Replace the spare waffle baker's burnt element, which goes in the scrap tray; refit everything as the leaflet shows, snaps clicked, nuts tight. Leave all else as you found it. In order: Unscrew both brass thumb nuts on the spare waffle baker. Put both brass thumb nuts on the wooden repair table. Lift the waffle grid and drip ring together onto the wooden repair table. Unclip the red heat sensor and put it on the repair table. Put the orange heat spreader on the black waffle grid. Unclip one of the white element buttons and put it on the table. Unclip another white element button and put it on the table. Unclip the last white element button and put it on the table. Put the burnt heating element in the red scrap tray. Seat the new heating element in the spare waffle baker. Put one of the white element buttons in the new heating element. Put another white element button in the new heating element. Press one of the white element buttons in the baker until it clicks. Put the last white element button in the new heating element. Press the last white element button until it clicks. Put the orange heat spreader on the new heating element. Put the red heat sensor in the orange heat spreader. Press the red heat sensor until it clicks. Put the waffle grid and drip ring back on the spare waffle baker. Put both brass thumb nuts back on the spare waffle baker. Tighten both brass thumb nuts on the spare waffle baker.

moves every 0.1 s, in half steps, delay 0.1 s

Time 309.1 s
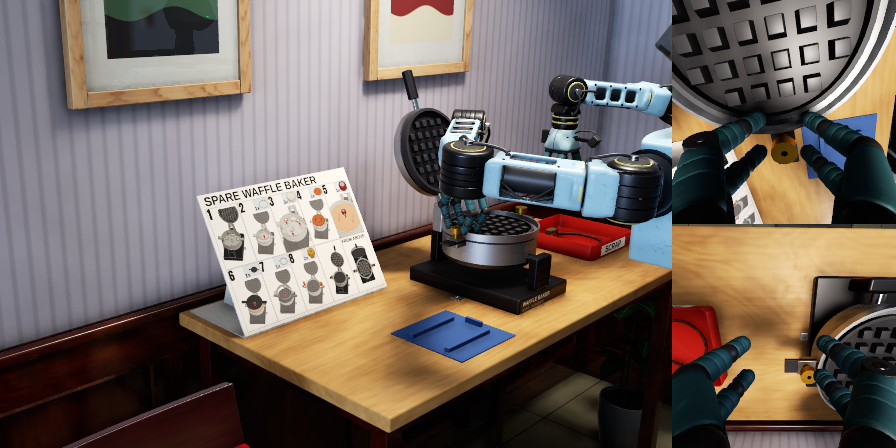C516 R638606708499600500431500428060t518462631i519538631m481538631r481462631e712563724 L570623672500600500567500425033t519525631i519475631m481475631r481525631e560576596

R601464486 L491500506500434500500
R565478489 L494500503500458500500
L497500500
hold
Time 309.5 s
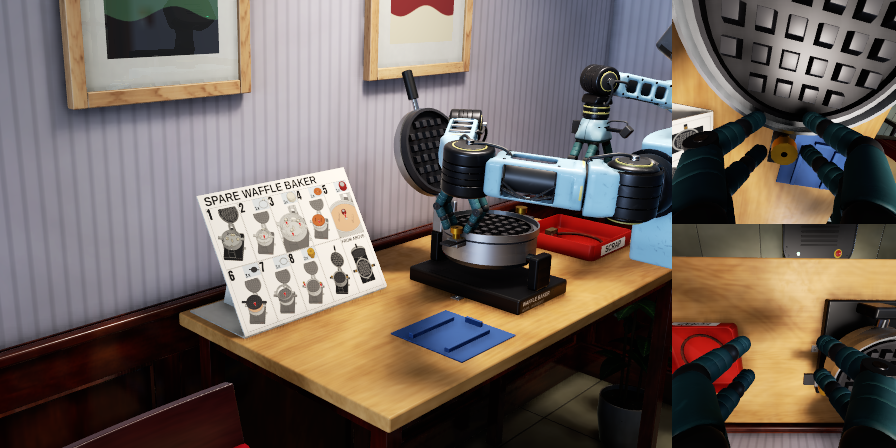C516 R650602707500600500431500428060t518462631i519538631m481538631r481462631e723564723 L569623673501600500585499448033t519525631i519475631m481475631r481525631e560576597

hold
R503498497500500500500
hold
hold
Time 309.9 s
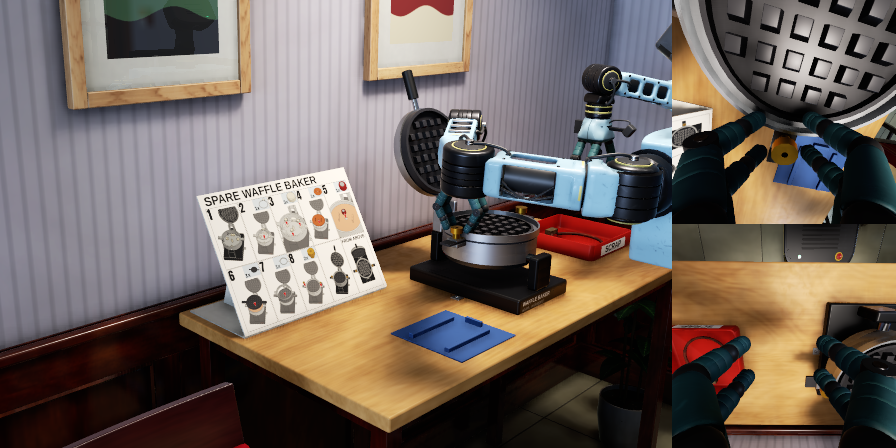C516 R651602707500600500431500428060t518462631i519538631m481538631r481462631e723564722 L569623673501600500586499448033t519525631i519475631m481475631r481525631e560576597

Lt500495500i500505500m500505500r500494500
hold
Lt500495500i500505500m500505500r500494500
Lt500495500i500505500m500505500r500494500
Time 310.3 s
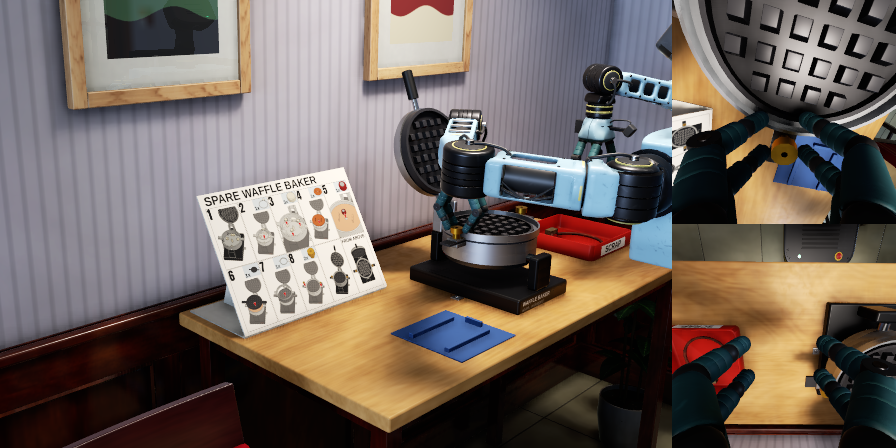C516 R651602707500600500431500428060t518462631i519538631m481538631r481462631e724564722 L569623673501600500586499448024t519520631i519480631m481479631r481521632e560576597

Lt500495500i500505500m500505500r500499499
Lt500495500i500505500m500501500
Lt500495500i500505500m500500499r500500499
L500500497501502501500t500495500i500505500
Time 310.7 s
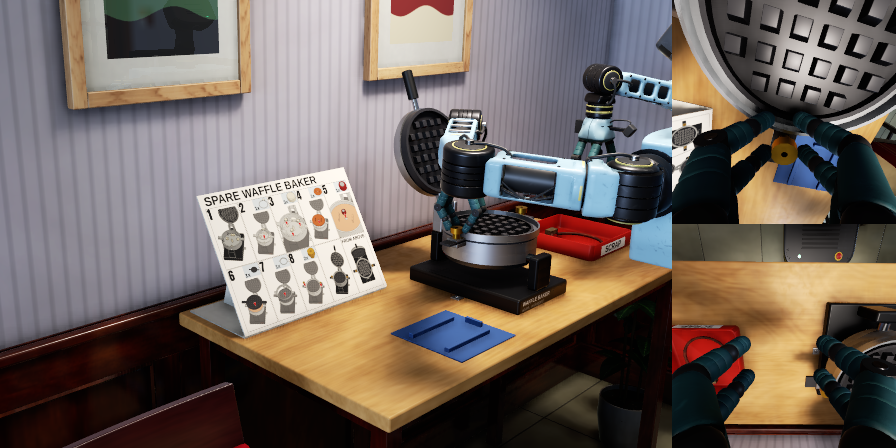C516 R651602707500600500431500428060t518462631i519538631m481538631r481462631e724564722 L569623673501600500586499448013t519514631i519485631m481481631r481521631e560576597

R500500497 L503498494501514501500t500495500i500505500
L504498493500528500500t500495500i500505500
L507498493500540500500t500495500i500505500m500499500
L507500493500546500500t500495500i500505500
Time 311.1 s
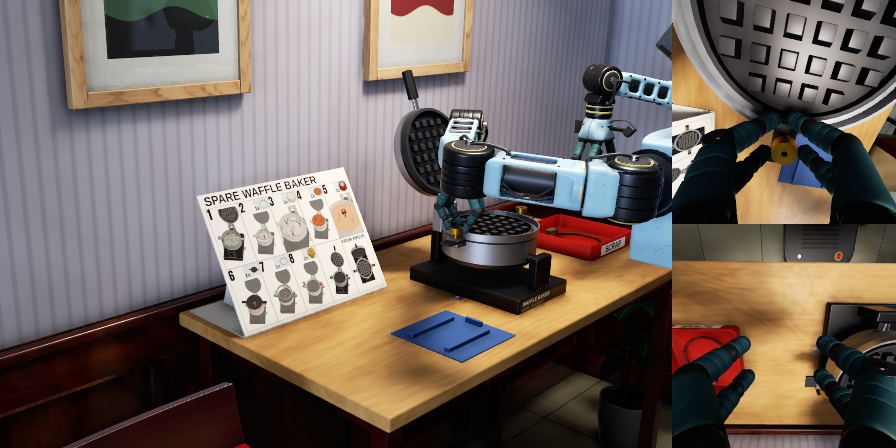C516 R651602707500600500431500428060t518462631i519538631m481538631r481462631e723564722 L570623672500600500580500439002t519508631i519490631m481480631r481521631e560576597

L507500493500548500500t500496500i500505500
L506500492500550500500t500498499i500503499m500503500r500496499
L506498492500550500500t500492496i500513493m500514496r500485495
L506498492500550500500t500497498i500505497m500506499r500493498
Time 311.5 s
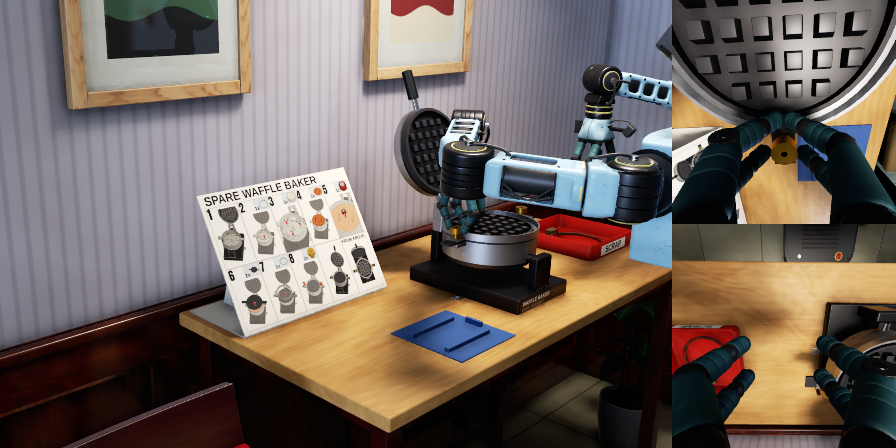C516 R651602707500600500431500428060t518462631i519538631m481538631r481462631e723564723 L571623672500600500561500421000t519506631i519493631m481481631r481520631e560576596

L504500490500550500500t500499499i500503498m500504499r500495499
L504500490500550500500t500499499m500503499
L504500490500550500500
L503498489500548500500
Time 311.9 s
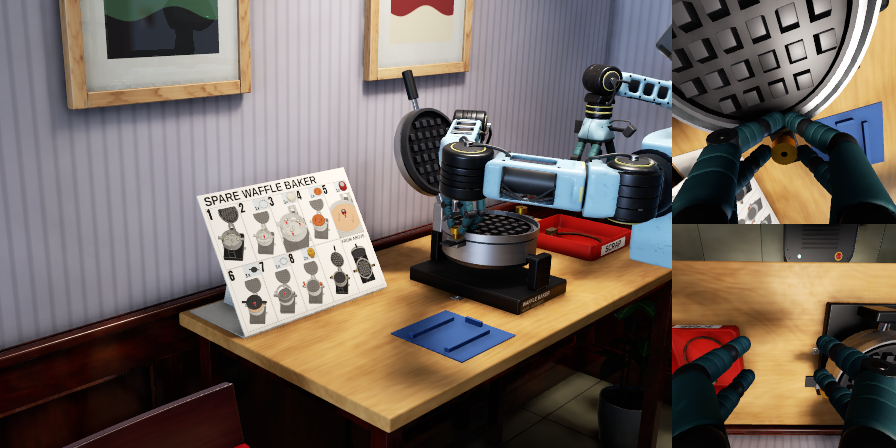C516 R651602707500600500431500428060t518462631i519538631m481538631r481462631e723564723 L571623671500600500539500408000t519506630i519493630m481480631r481520631e559576595

L502498490500548500500
L500500489500548500500
L502500490500550500500
L502500490500548500500
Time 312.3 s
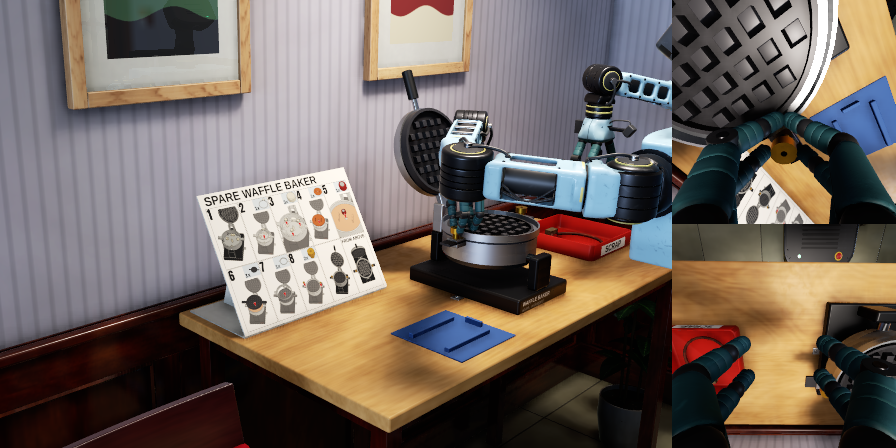C516 R651602707500600500431500428060t518462631i519538631m481538631r481462631e723564723 L571623669500600500514500401000t519506630i519493630m481480631r481520631e559577594

L501498493500536500500
hold
hold
hold
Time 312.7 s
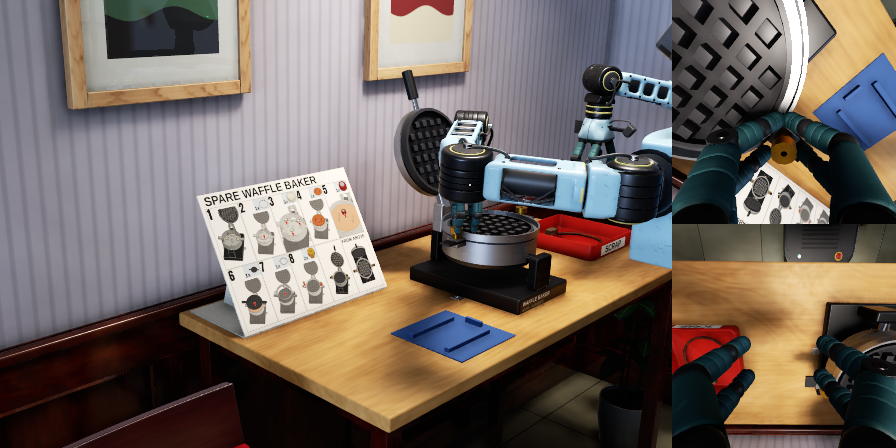C516 R651602707500600500431500428060t518462631i519538631m481538631r481462631e723564723 L572623669500600500498500400000t519506630i519493630m481480631r481520631e559577593

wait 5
Lt500502500i500499499m500501499r500498499
Lt500515502i500486502m500493501r500507500
Lt500528501i500473501m500484500r500516500
Lt500529500i500471501m500482500r500517500
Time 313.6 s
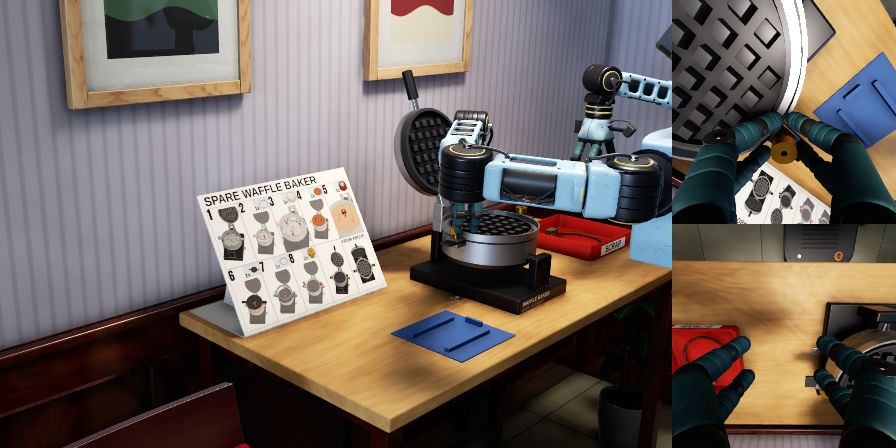C516 R651602707500600500431500428060t518462631i519538631m481538631r481462631e723564723 L572623669500600500498500400019t519519632i519483632m481476631r481525631e559577594

hold
L501496496i500489499m500493500
L501480496
L501460496500498500500r500502500
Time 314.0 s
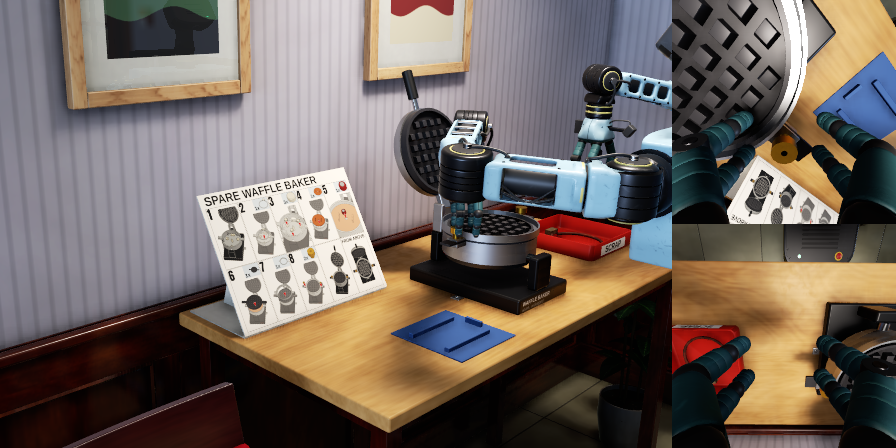C516 R651602707500600500431500428060t518462631i519538631m481538631r481462631e723564723 L572623669500600500498500400059t519538631i519463631m481463631r481537631e559577593

L502446482500488500500
L505440465500478500500e496470479
L506444441500466500500
L508450422500458500500
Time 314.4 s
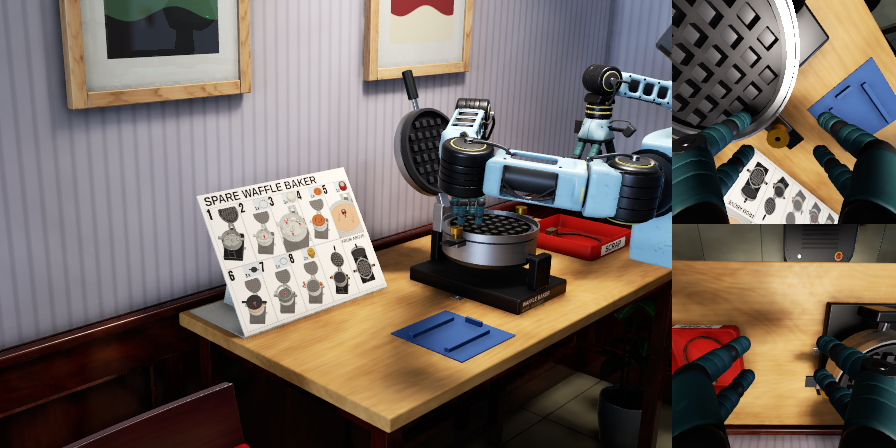C516 R651602707500600500431500428060t518462631i519538631m481538631r481462631e723564723 L572614665500600500507500400060t519538631i519462631m481462631r481538631e558573590

L507458410500454500500
L508464403499452499500
L510466401499452499500
L510470401499450499500
